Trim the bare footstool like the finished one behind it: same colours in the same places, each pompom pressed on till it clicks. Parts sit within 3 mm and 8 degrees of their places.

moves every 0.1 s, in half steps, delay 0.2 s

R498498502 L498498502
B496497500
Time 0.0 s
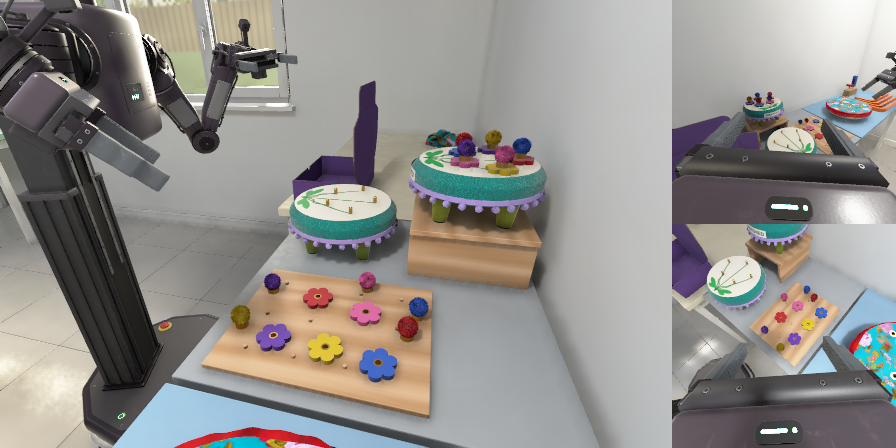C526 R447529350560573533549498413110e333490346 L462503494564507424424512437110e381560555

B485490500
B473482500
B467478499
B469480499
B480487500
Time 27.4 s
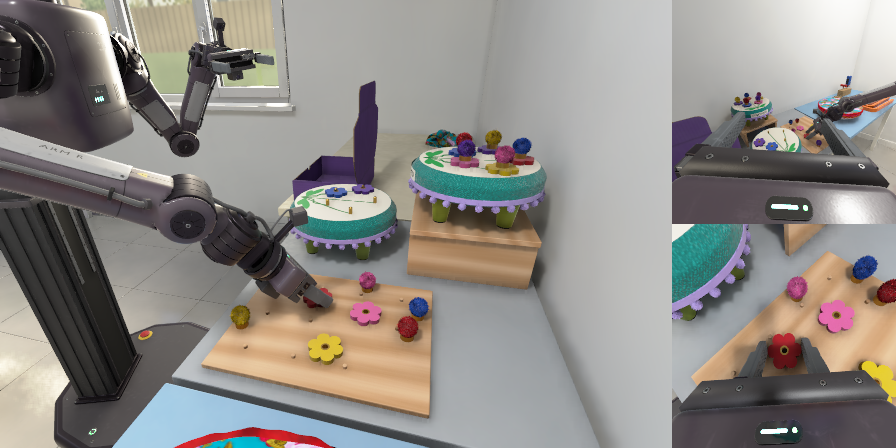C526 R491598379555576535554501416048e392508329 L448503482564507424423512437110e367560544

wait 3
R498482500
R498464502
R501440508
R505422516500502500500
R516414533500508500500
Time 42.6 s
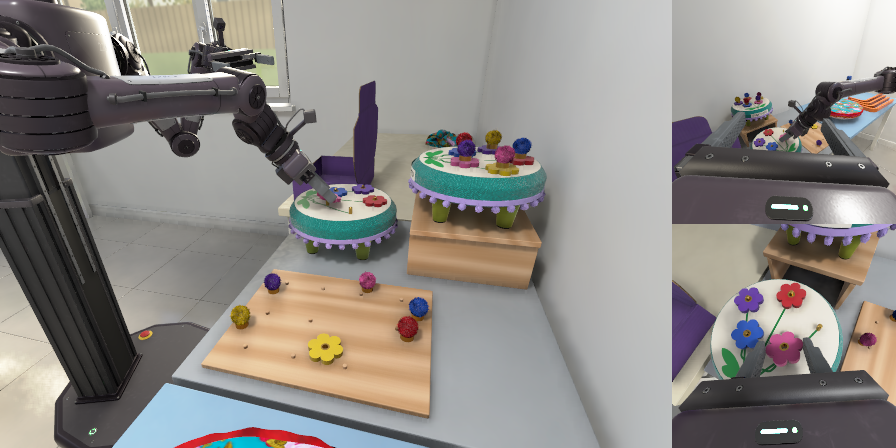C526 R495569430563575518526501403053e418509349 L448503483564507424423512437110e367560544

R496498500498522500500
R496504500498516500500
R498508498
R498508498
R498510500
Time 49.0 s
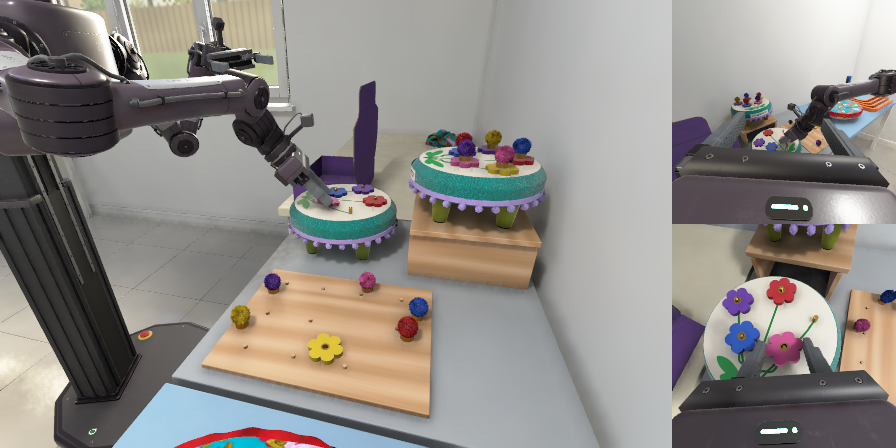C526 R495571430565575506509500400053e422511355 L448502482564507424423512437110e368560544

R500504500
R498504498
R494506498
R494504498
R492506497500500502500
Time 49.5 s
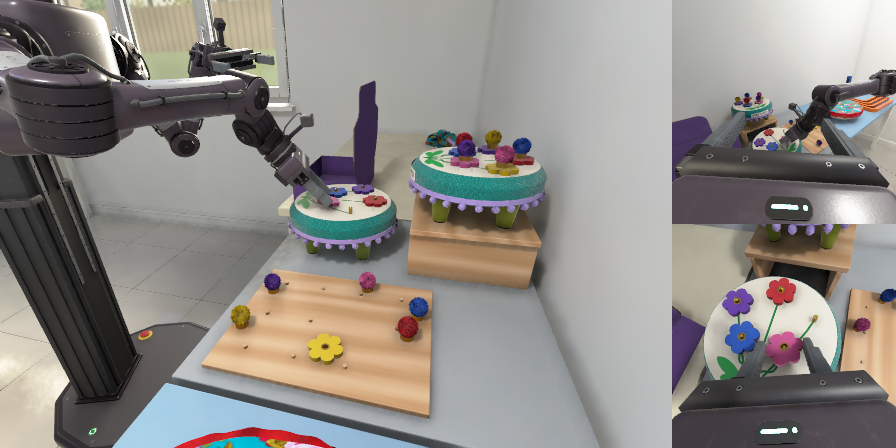C526 R495571430566575506509501400053e422511355 L448503483564507424424512437110e368560544

hold
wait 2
R492508495
R492508493
R491508491
R489508491
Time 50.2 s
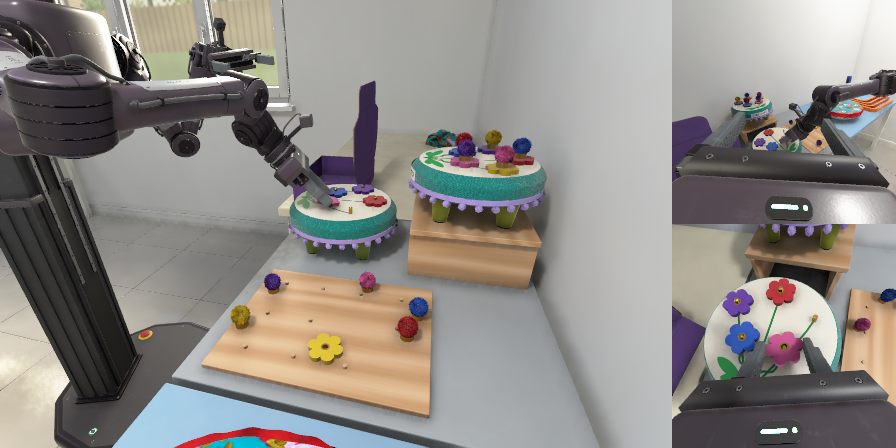C526 R495571430566575506508501400053e421511354 L448503483564507424423512437110e367560544

R489510489
R487510489
R491510491498500504500
R494512494500498502500
R496512496500498500500
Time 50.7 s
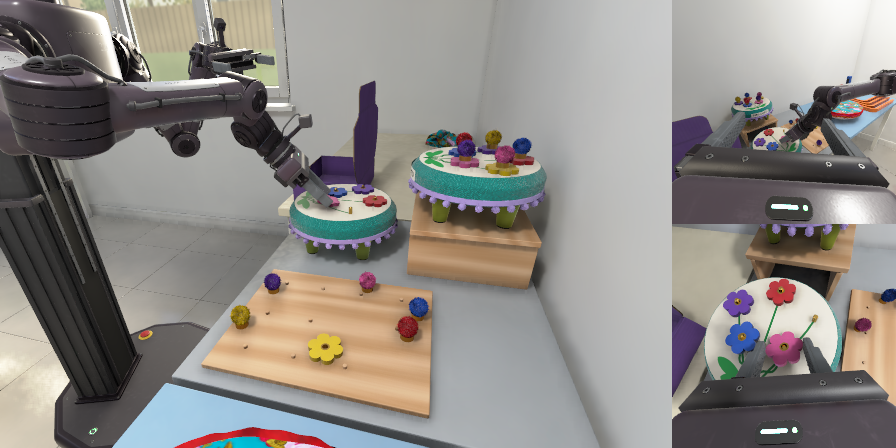C526 R495571430567574507509502400053e421512353 L448503483564507424424512437110e367560544

R494512496500500500500
R492508493
R491506491
R490504493
R494506498498498504500
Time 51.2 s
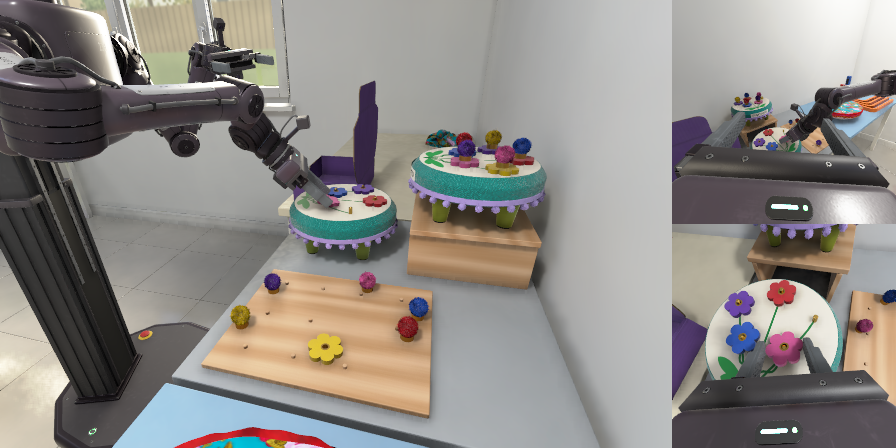C526 R495571430569572509509503400053e419512352 L448503483564507424423512437110e367560544

hold
R496508498
R496508498498498502500
R494510498
R492510497500498504500
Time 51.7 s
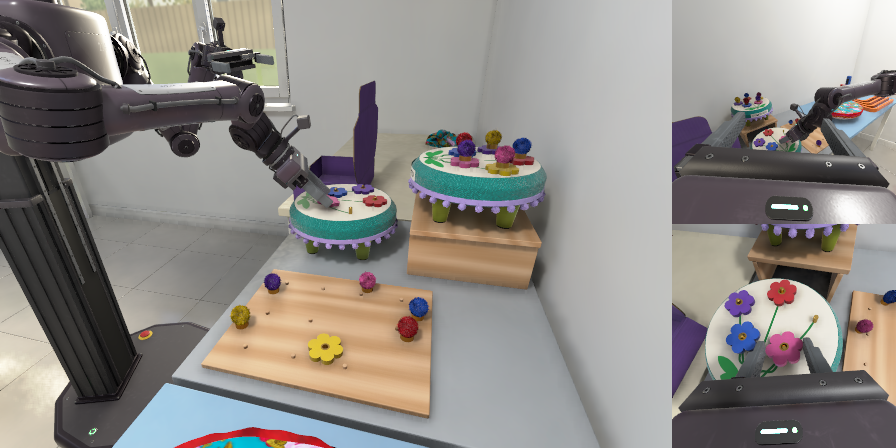C526 R495571430568573509510503401053e420512352 L448502483564507424423512437110e367560544

R488510497
R486510499
R484510499
R480510501
R480508503
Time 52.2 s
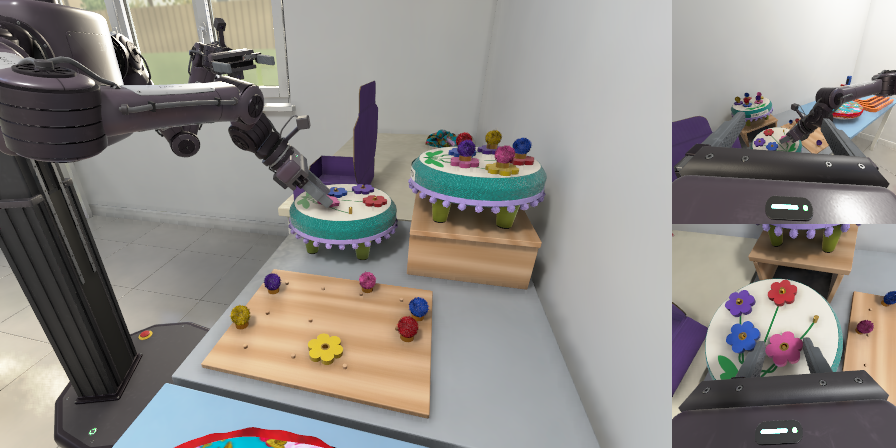C526 R495571430569572509510503401053e419512351 L449503483564507424423512437110e367560544

R484508503
R490508503
R494508504
R498506502
R498504502500500502500
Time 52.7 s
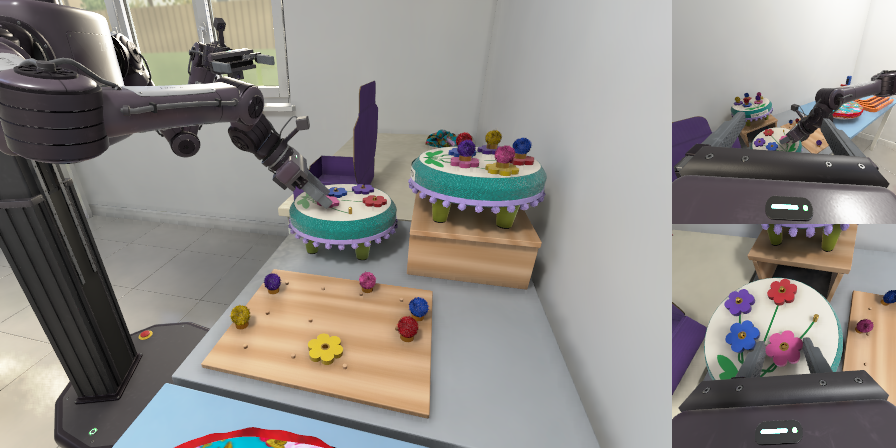C526 R494572430568573509510502401053e420512352 L448503483564507424423512437110e367560544

R500506502500500500500
hold
R500508502500500500500
R500508500
R500508500500500500500
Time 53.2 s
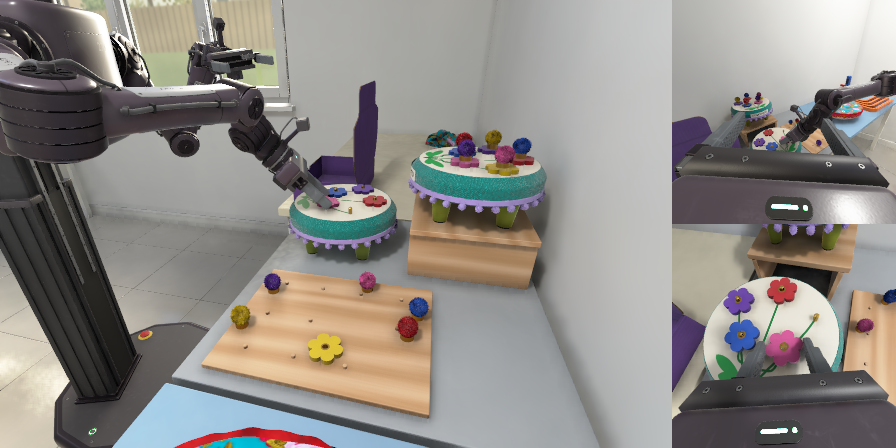C526 R494572430569572508510502401053e420512352 L448502483564507424423512437110e367560544

hold
R498506500500500500500
R498506500
R498508500
R498508500500500500500
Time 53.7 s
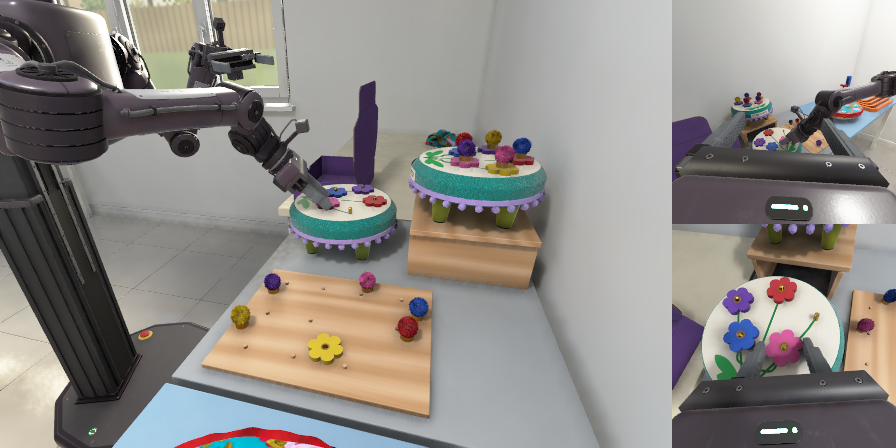C526 R494573430570571508509502400053e419513352 L448503483564507424423512437110e367560544

R498498500
hold
hold
hold
hold
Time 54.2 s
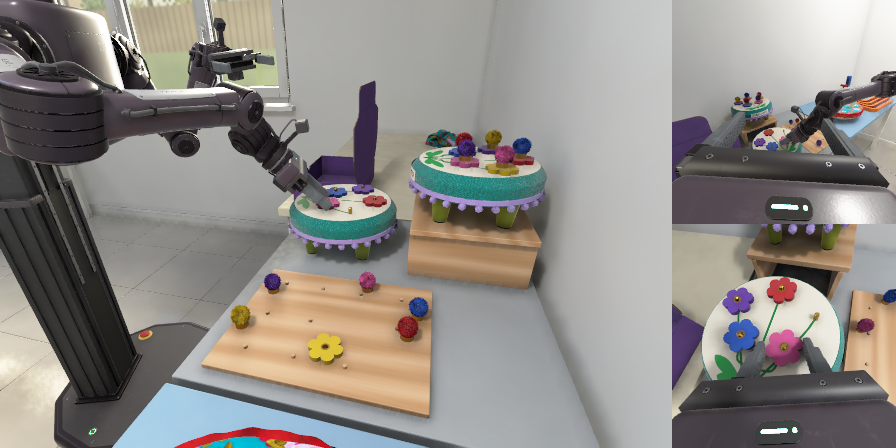C526 R494573430569571508509502400053e419513352 L448503483564507424423512437110e367560544

R500500500500500500511
hold
hold
hold
R498500498
hold
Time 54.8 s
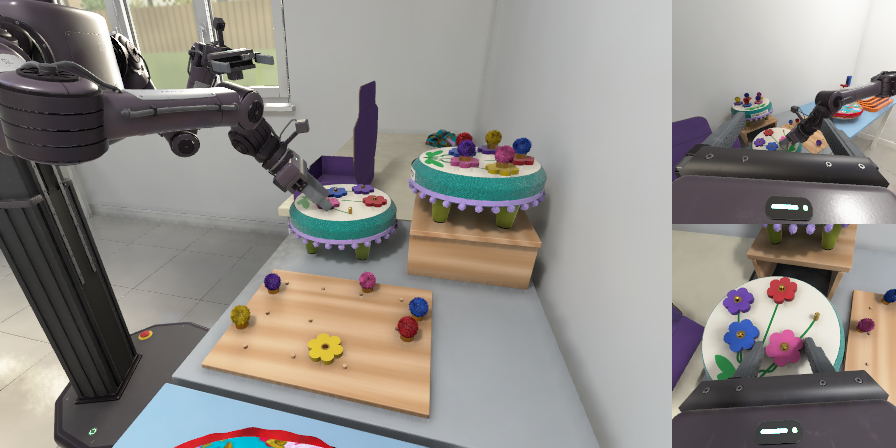C526 R495573430569572508509502400064e420513352 L448503483564507424423512437110e367560544

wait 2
R498484498
R497470492
R494466468
R492472437
R494484415500498500500
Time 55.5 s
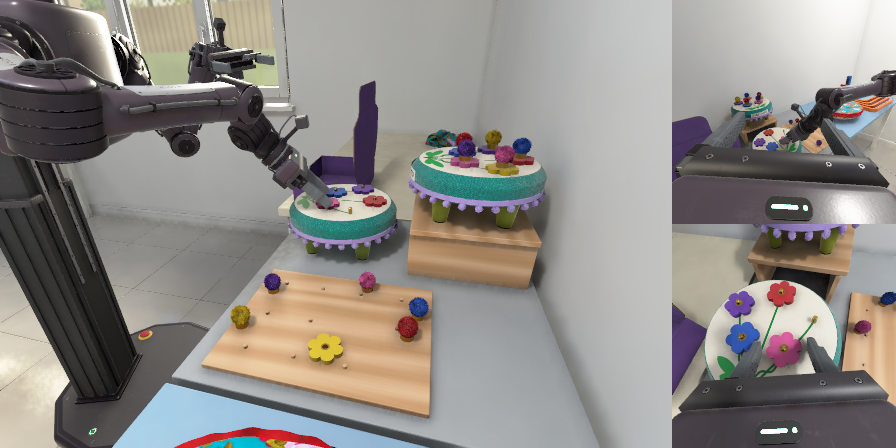C526 R494570429569572508509502400064e419512351 L448503483564507424423512437110e367560544

R495498405500496502500
R495510401
R497516402498498502503
R495522403498496502500
R497524406500496502500
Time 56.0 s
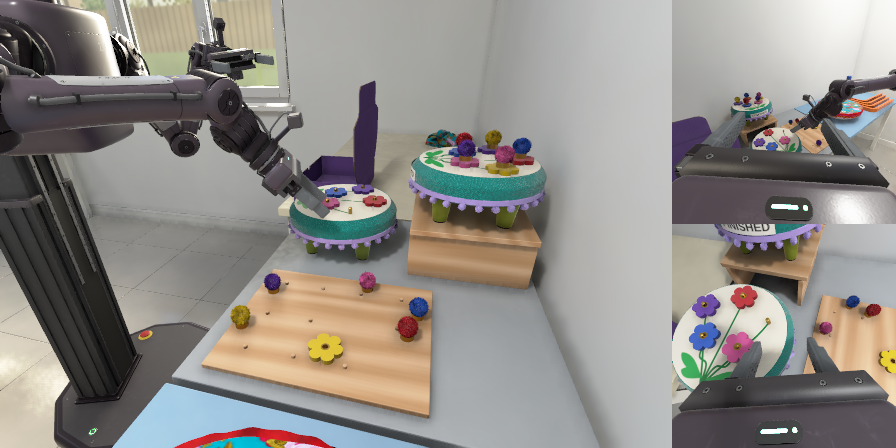C526 R493568403568572509511501401064e401507333 L448503482564507424423512437110e367560544

R497526406500496502500
R499528406498496504500
R499530406498496504500
R499532408500496502500
R497534408
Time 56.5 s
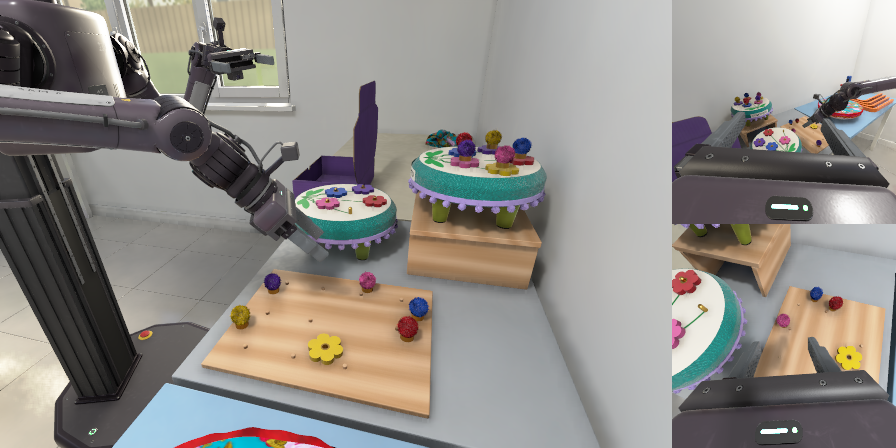C526 R493575379566574510515501401067e388504327 L448503482564507424423512437110e367560544

R498532410498498502500
R498530422498498502500
R498526438
R499516458500498500500
R498508476
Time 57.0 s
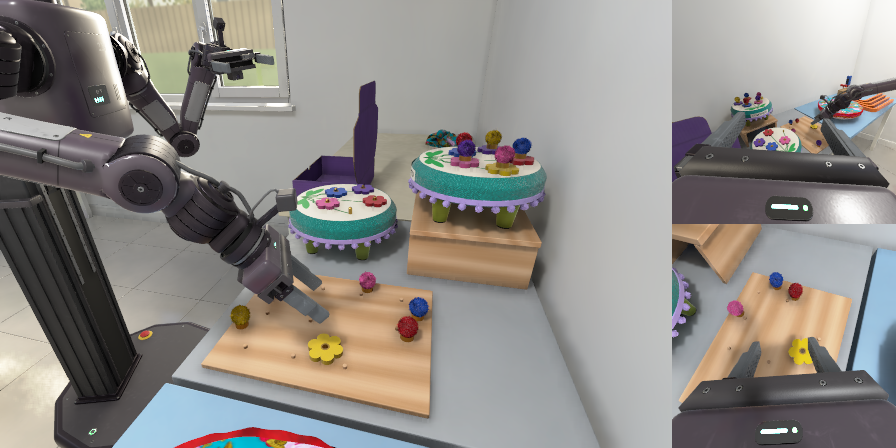C526 R493584354564576512518500402067e381502324 L448503482564507424423512437110e367560544

R497504490
hold
hold
hold
hold
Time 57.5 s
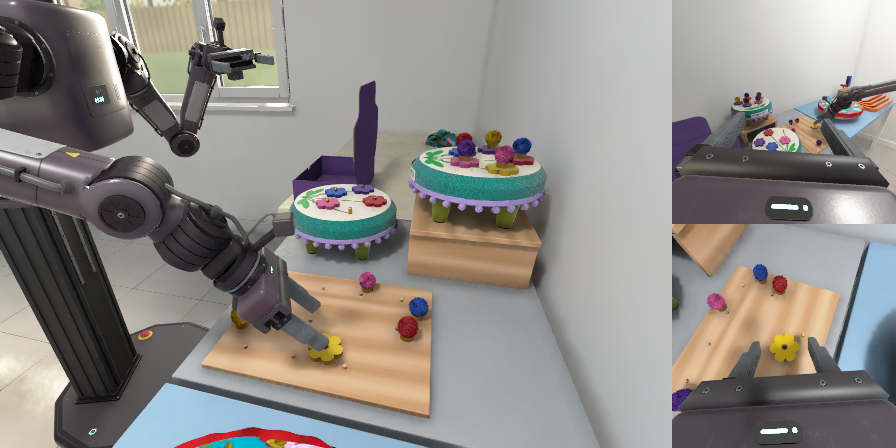C526 R493587347564576512519500402067e380502324 L448503482564507424423512437110e367560544

hold
R500496504
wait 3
R504514502
R510530503
R510536505
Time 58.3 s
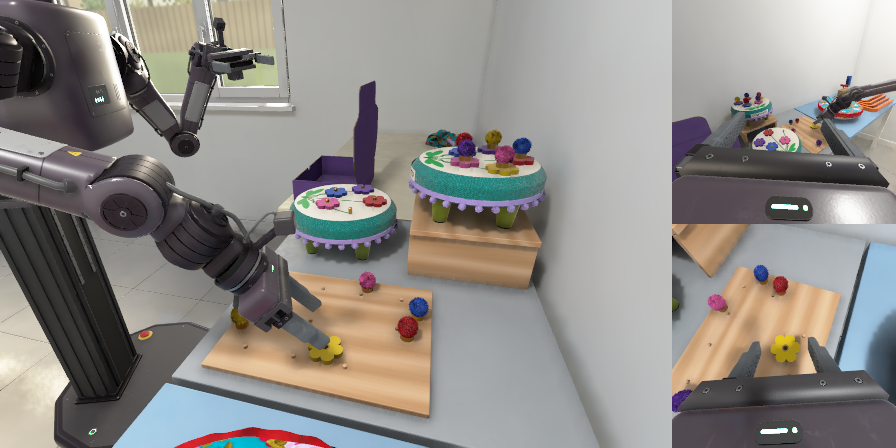C526 R493588347564576512519500402067e382503324 L448502482564507424423512437110e367560544

R506534504
R502528502e520508507
R500520500498502500480
R500510502
R498506502500500500500
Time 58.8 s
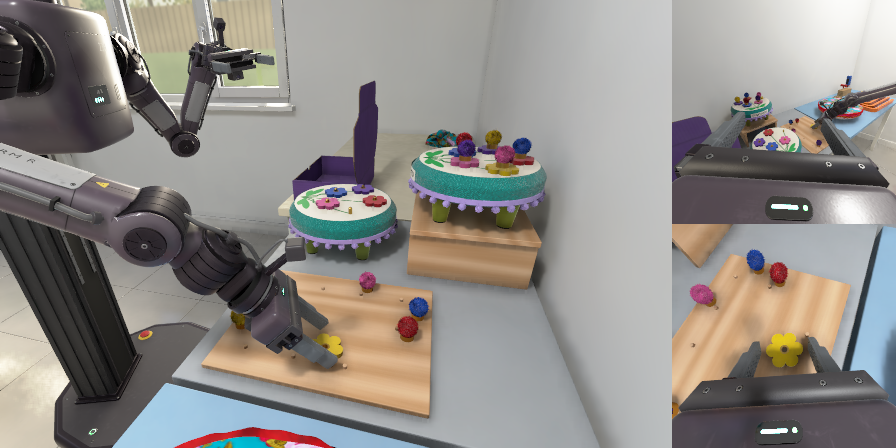C526 R496597348564576512518500402067e386506326 L448503482564507424423512437110e368560544

hold
R498500502
hold
hold
hold
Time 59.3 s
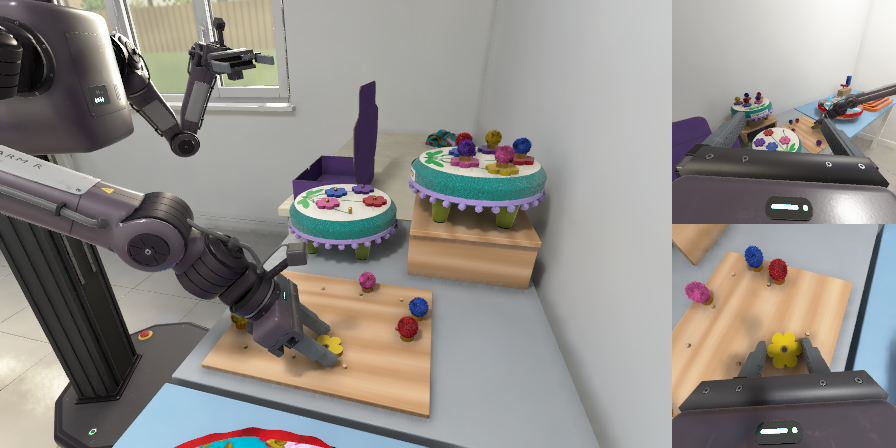C526 R496598348564576512518500402049e387507327 L448503482564507424423512437110e368560544

hold
R498484504
R499468508
R504450522
R505440542
R508434559500498500500
R509436569
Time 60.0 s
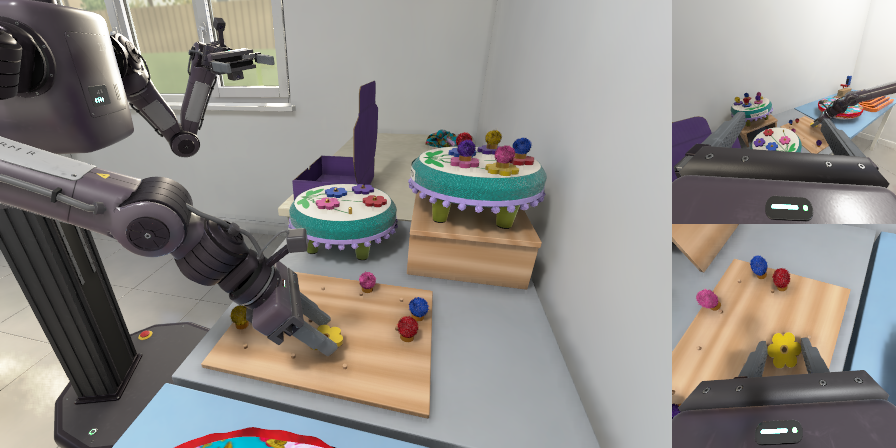C526 R496591351564576512518500402048e385504326 L448503482564507424423512437110e368560544

R511440575500498500500
R512444579500496500500
R512448581
R512450583500498500500
R512454585500496500500
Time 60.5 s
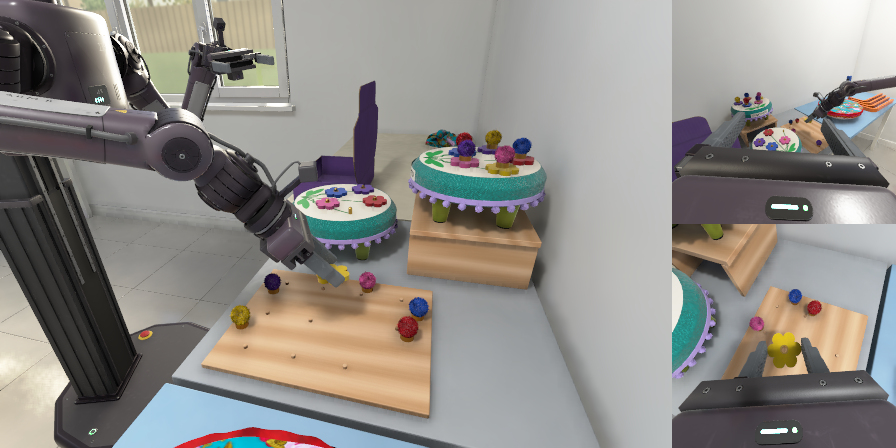C526 R500574371564576513520500402048e391504328 L448503482564507424423512437110e368560544

R514460589e554500530
R513466591500498500500e558500534
R513470591500496500500e559500540
R513482591
R513490591500498500500
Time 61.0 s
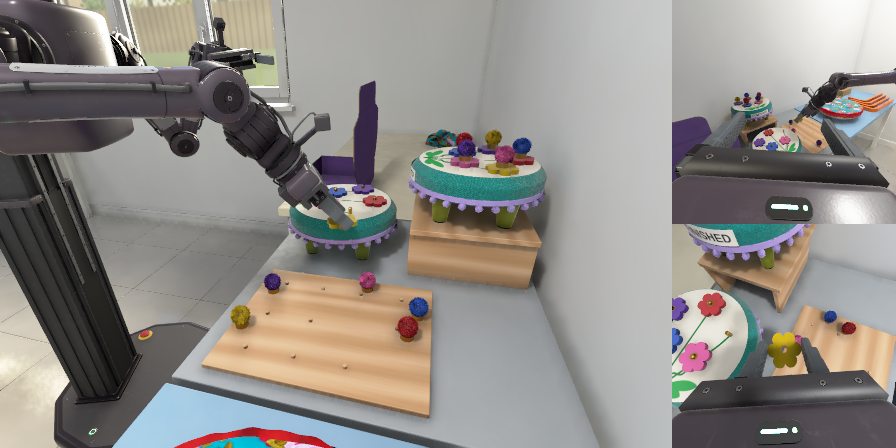C526 R504564395563576515523500403048e405504336 L448503482564507424423512437110e367560544

R510506579
R508516561500498498500
R501520538
R501518520
R499510508500500500500
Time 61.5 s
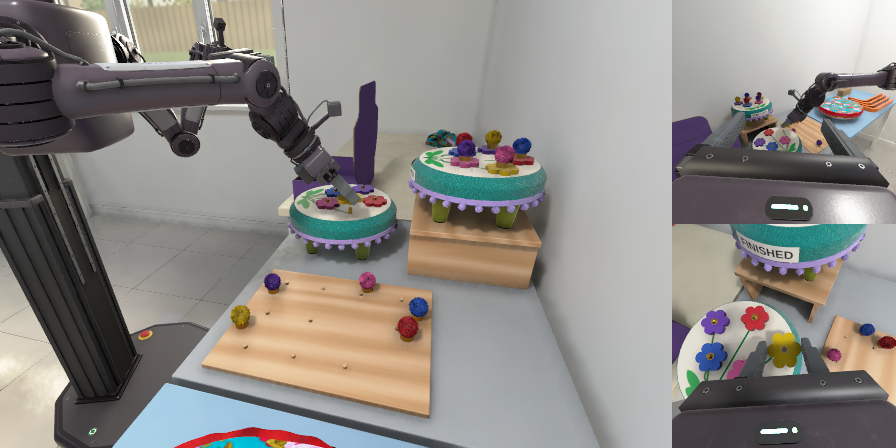C526 R508565416563576516525500403048e416507346 L448503483564507424423512437110e367560544

hold
hold
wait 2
R498498498
hold
R496498498
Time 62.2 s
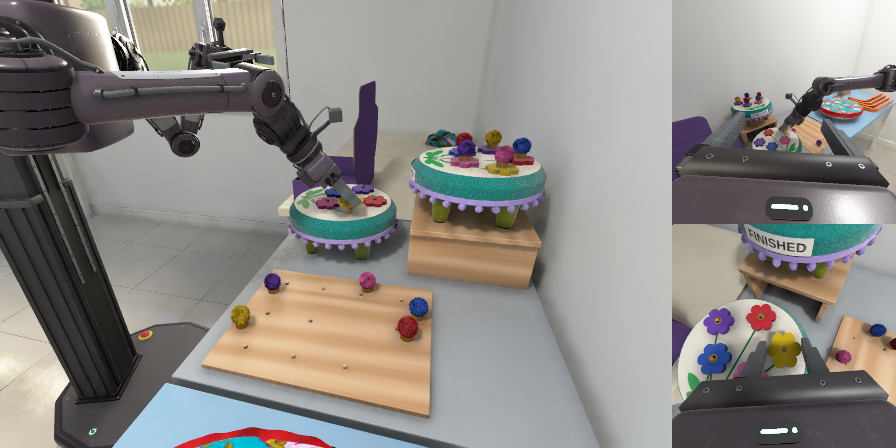C526 R508567418563576516525500403048e417508347 L448503483564507424423512437110e367560544

hold
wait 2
R498500500
R498504500
R498508500
R498508502
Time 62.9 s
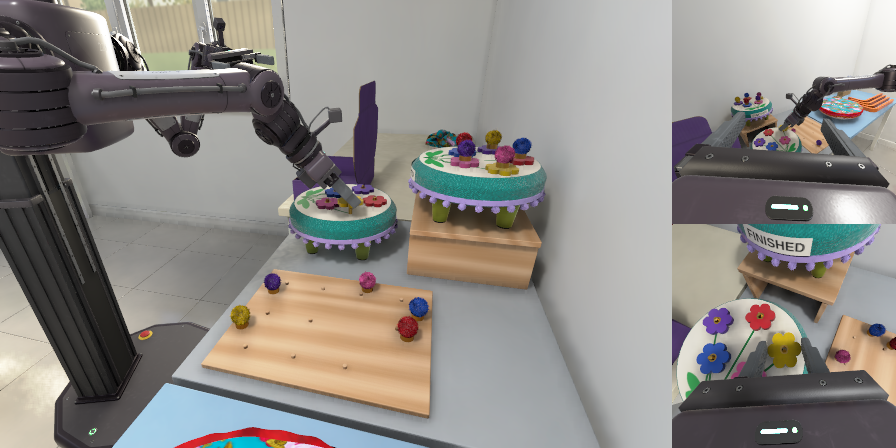C526 R508567418563576516525500403048e417508347 L448503483564507424423512437110e367560544

R498508502
R498508500
R498508500
R496510500
R498510500
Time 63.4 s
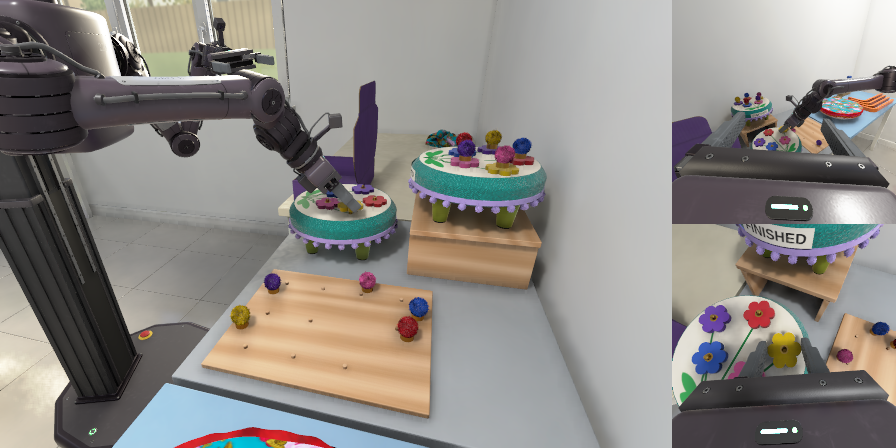C526 R508570418563576516525500403049e417509347 L448503483564507424423512437110e367560544

R498508500
R498508500
hold
hold
R498498500500500500515
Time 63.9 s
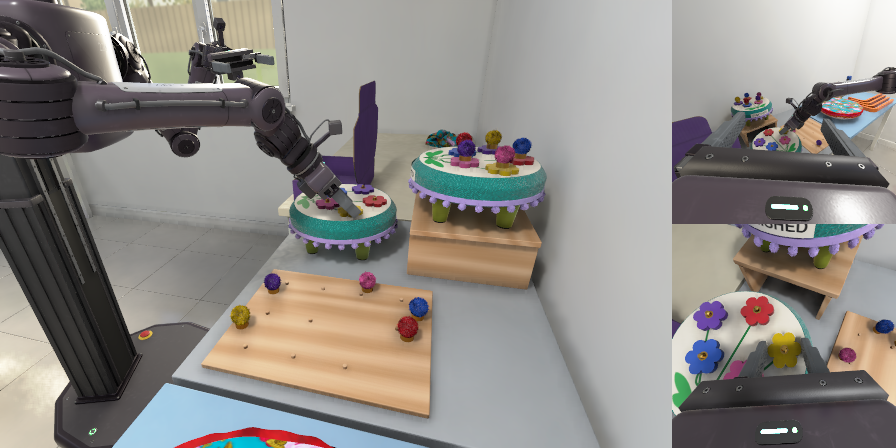C526 R508572418563576516525500403048e416510347 L448503483564507424423512437110e367560544

hold
hold
hold
hold
hold
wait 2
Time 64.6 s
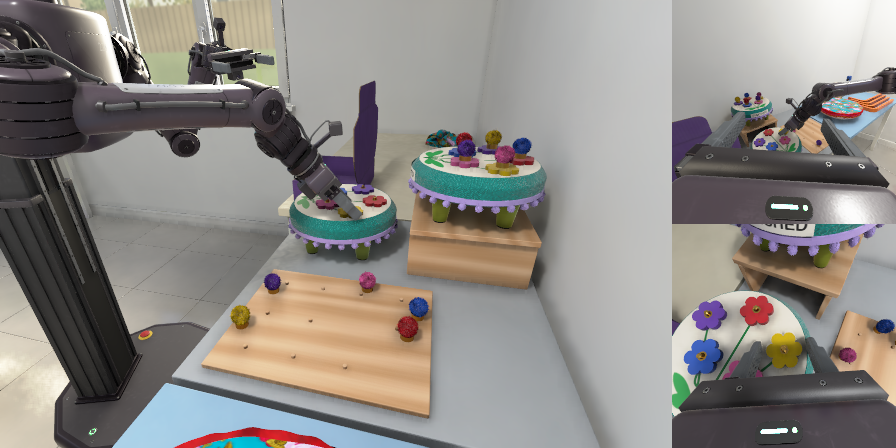C526 R508573418563576516525500403063e416510347 L448503483564507424423512437110e367560544

R496484500
R492468493
R474466474500502500500
R451472454500504500497
R436488437500510500500
R429504427500518502500
R429516425500520502500
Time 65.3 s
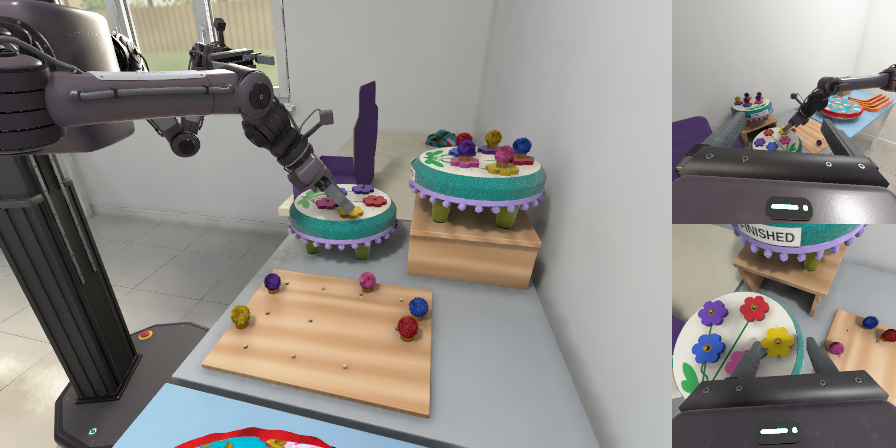C526 R502566412563576515524500403063e411507342 L448503483564507424423512437110e367560544

R431522425500522502487
R431528425500524502500
R431532427500524502495
R433534427500524502500
R433536427498524502500
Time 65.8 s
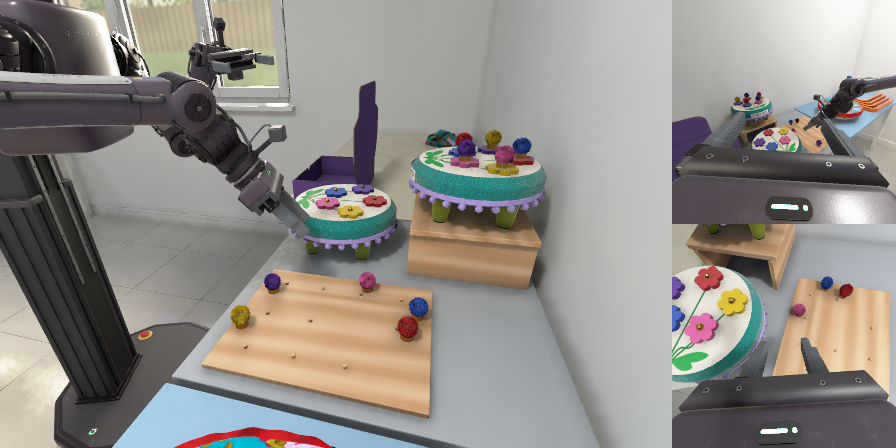C526 R481572389564577501502500400043e389504327 L448503483564507424423512437110e367560544

R433538427498522502500
R435540429500520502500
R444536440500516500500
R455530453500512500500
R468520466
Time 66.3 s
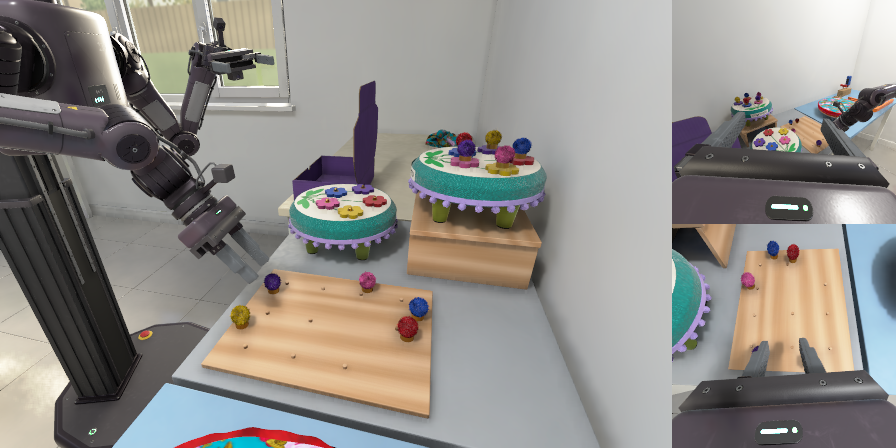C526 R465582371562578489482500402043e375499323 L448503482564507424423512437110e367560544

R481512481500502500500
R489506491
hold
hold
hold
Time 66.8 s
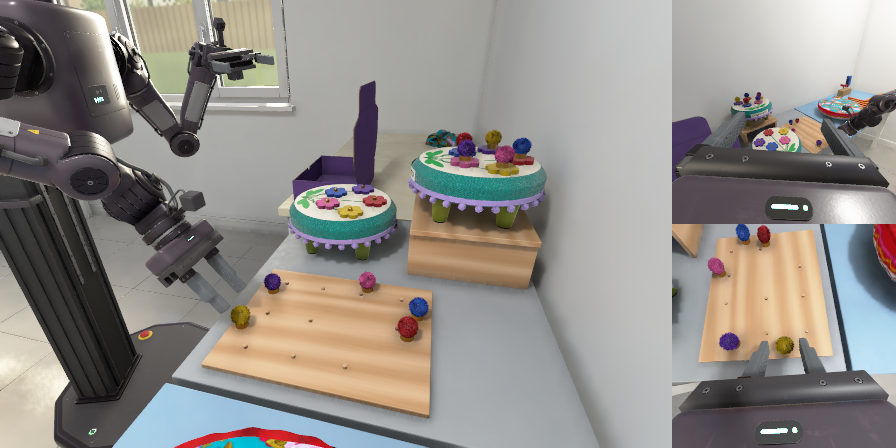C526 R457587362561578485476500403043e367495322 L448503482564507424423512437110e368560544

hold
hold
R500500504
hold
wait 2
R504512500
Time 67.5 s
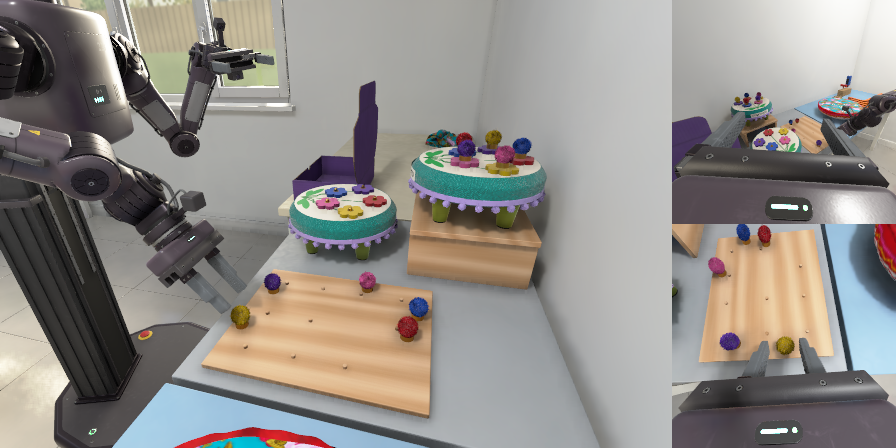C526 R457587363561578485477500403043e368496322 L448503482564507424423512437110e368560544

R510524499
R510530497
R506530498
R502524500
R500516500500500500478
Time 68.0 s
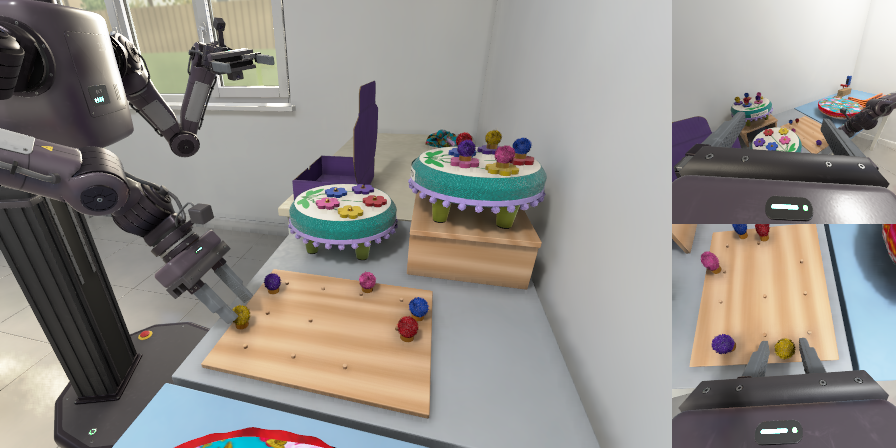C526 R459593362561578485476500403043e371498322 L448503482564507424423512437110e367560544

R498510500
R498506502
hold
hold
hold
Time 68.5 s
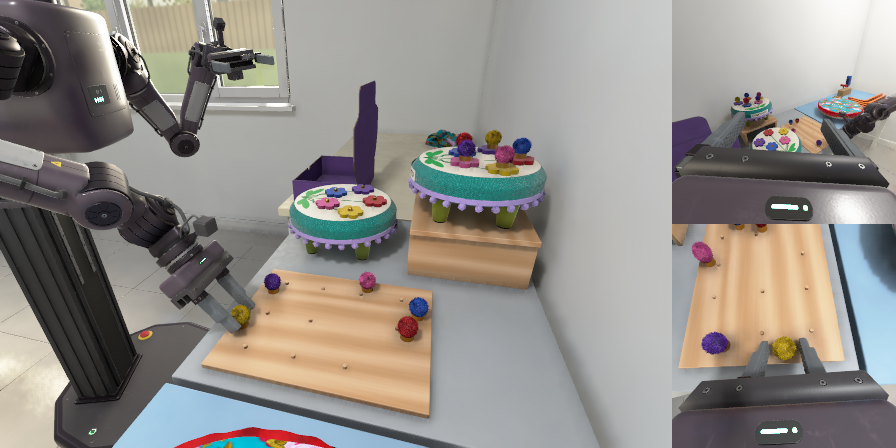C526 R460597362561578485476500403033e373500322 L448503482564507424423512437110e367560544

hold
R498498502500500500495
hold
hold
hold
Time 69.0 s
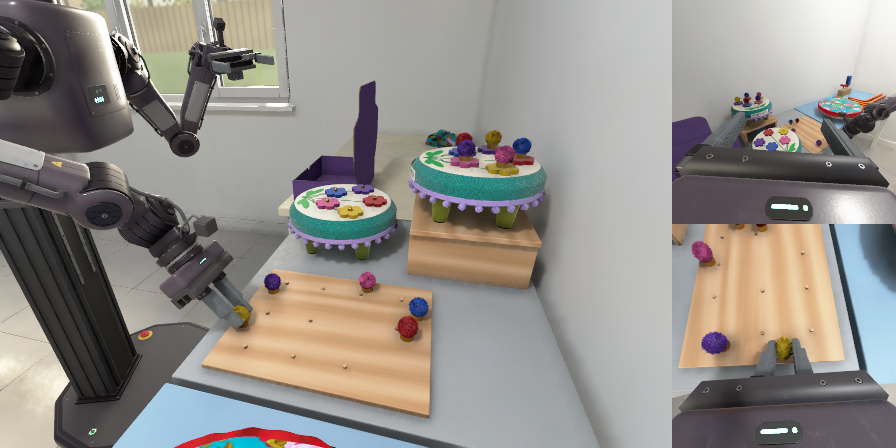C526 R460597362561578485476500403021e373500322 L448503482564507424423512437110e367560544

R500484504
R503468508500500498496
R516454527500498498509
R527446546500496500490
R538444563498494502500
R543446571498492500500e567522519
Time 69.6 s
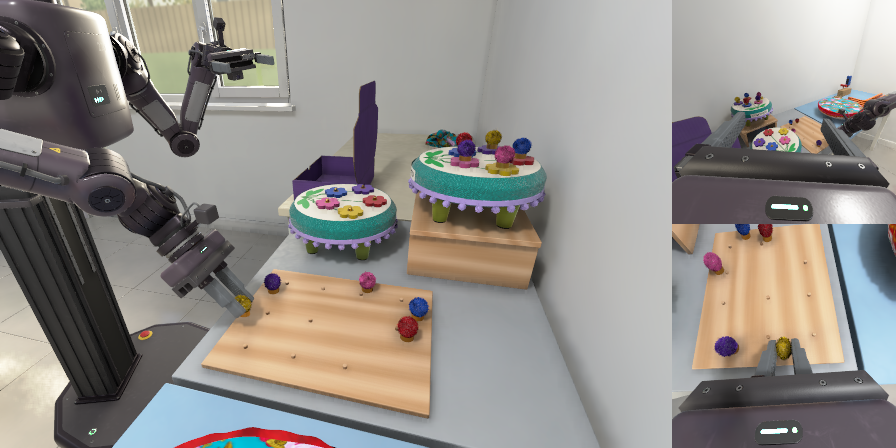C526 R462590366562578486478500403020e375500323 L448502482564507424423512437110e367560544

R529466546500494500500e545512513
Re518500507
hold
hold
hold
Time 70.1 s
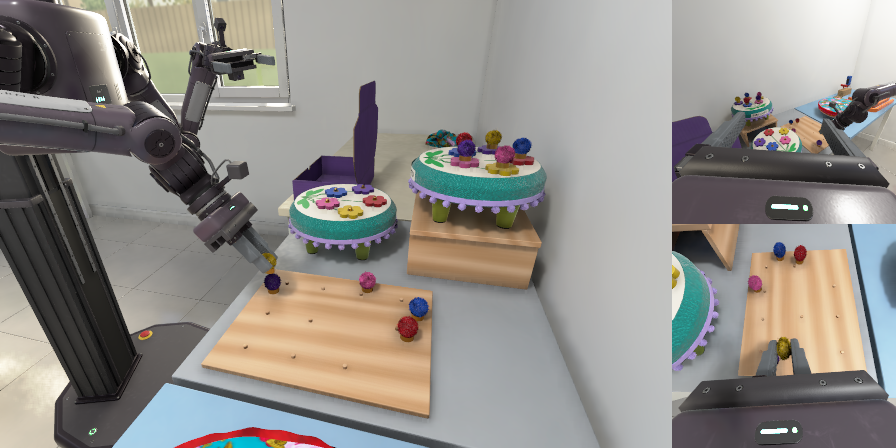C526 R470581377562578489482500402018e384502325 L448503483564507424423512437110e367560544

hold
hold
hold
R505490512500498500505
R514480525500496500504
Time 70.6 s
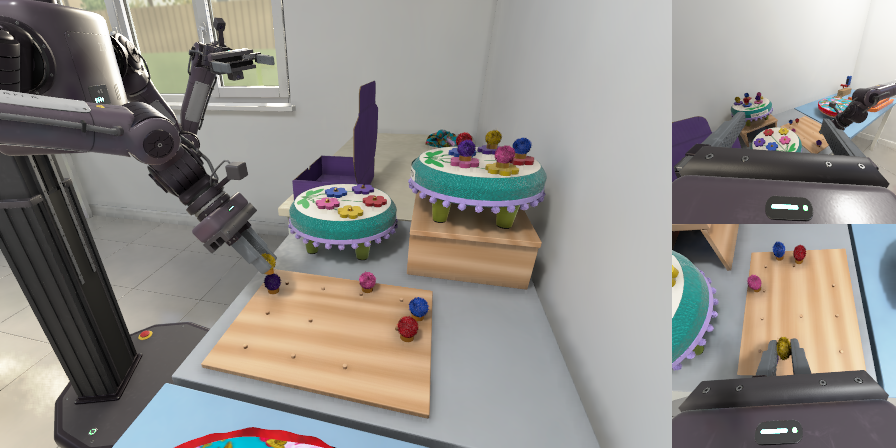C526 R470581377562578489482500402018e384502325 L448503483564507424423512437110e368560544

R525472544500494500500
R534464559500492500500
R541462571500490500500
R547460578500488500500
R548464582500486500500
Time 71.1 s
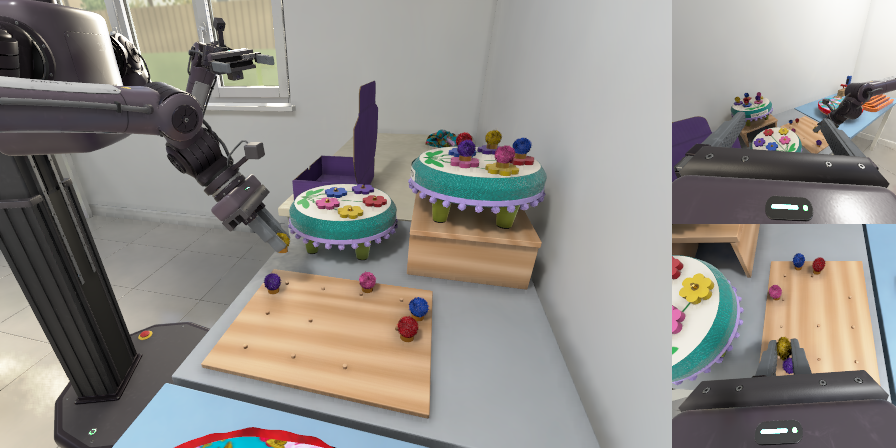C526 R478573390562578493489500401019e396505331 L448503482564507424423512437110e368560544

R550468584500484498500
R550470584500484498500
R550474584500484500500e562496557
R550478586500484500500e560492562
R550480586500484498500
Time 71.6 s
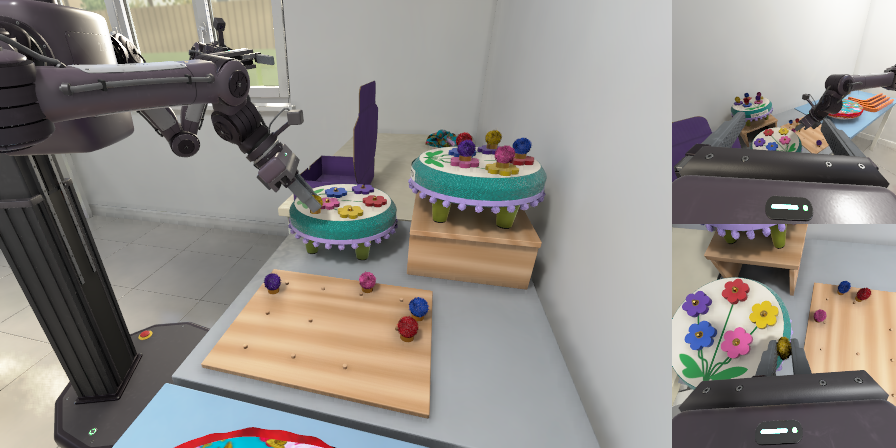C526 R493565413562578502504500400018e415506345 L448503483564507424423512437110e367560544

R550484586500486498500
R550488586500486500500 L496498500
R550494586500486500500
R548500582500488498500
R543508571500490498500
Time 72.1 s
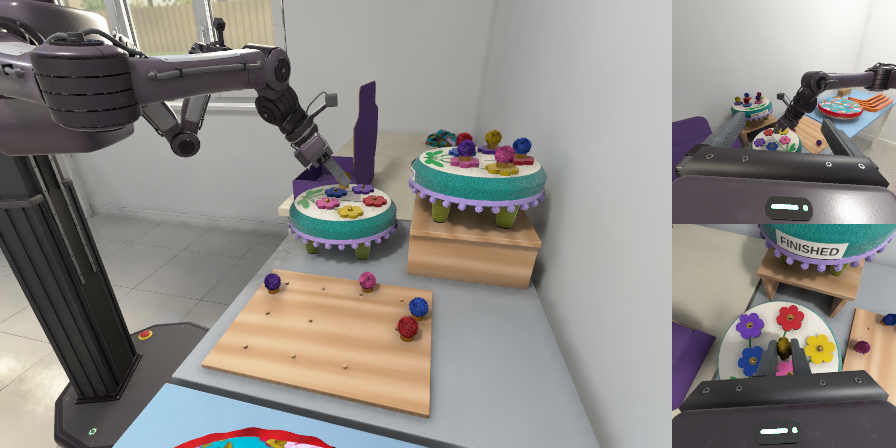C526 R506562435561578510517500401018e426505360 L448503483564507424424512437110e368560544

R534512557500492498500
R521512536
R511510519502498500500
R504506506502498500490
R500502500500500500490
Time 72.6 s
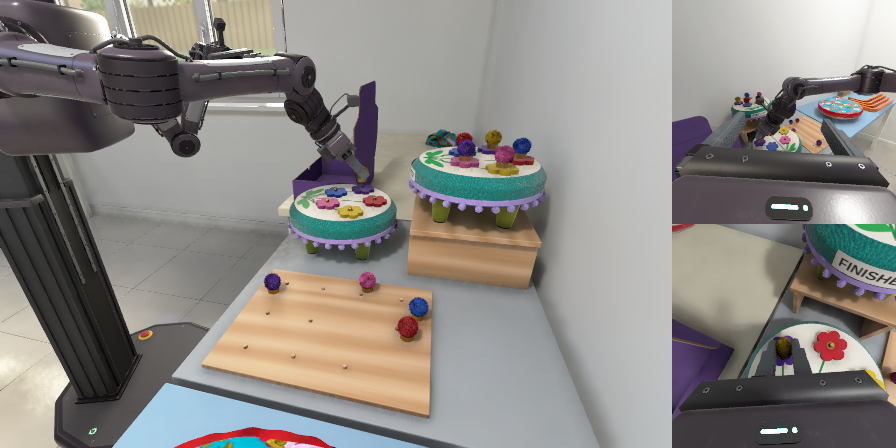C526 R517565452561578515524500403022e433506378 L448503483564507424423512437110e367560544

R498498498500500500490
hold
hold
hold
hold
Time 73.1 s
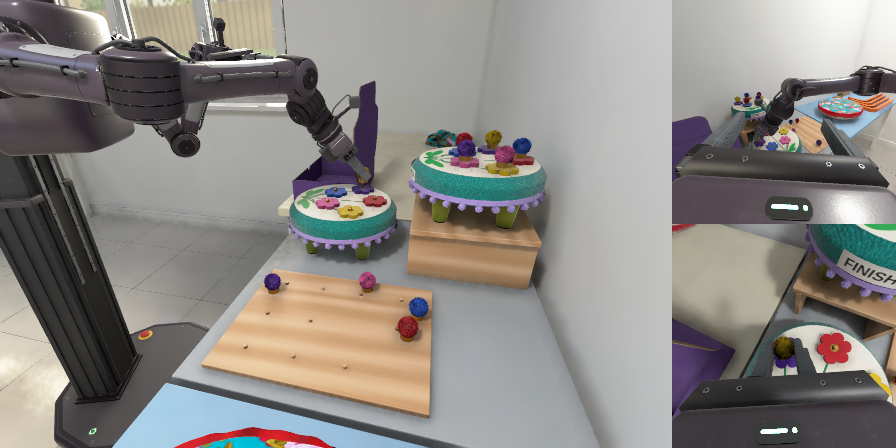C526 R517566452561578515524500403028e433506378 L448503483564507424423512437110e367560544

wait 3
R496500496
hold
hold
R498498498
hold
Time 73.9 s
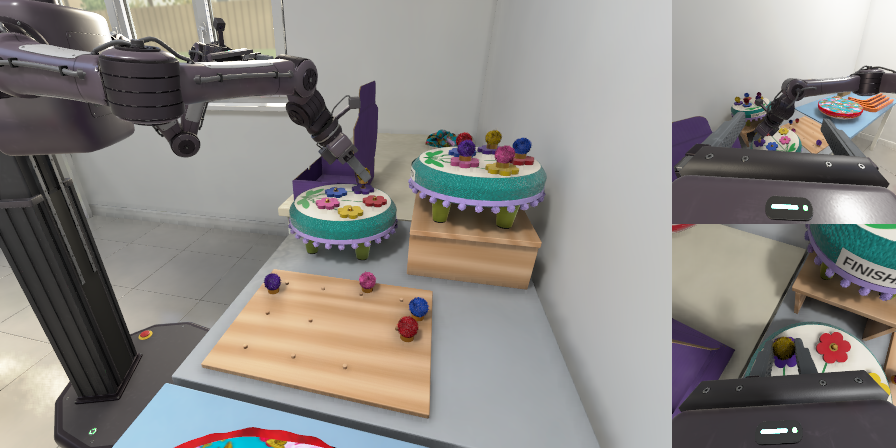C526 R517566451561578515524500403029e433506378 L448503483564507424423512437110e367560544

hold
R498500498
R498504498
R496506498
R496506500
R498508500
R498508500
R498510498
